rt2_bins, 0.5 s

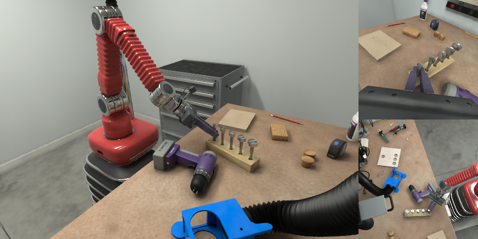R 582 75 68, 59 45 -67, 62 -79 1, 12. Camera 934 -610 524, -55 70 -45, 80 60 -5

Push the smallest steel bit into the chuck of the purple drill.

0 127 128 143 128 128 128 255
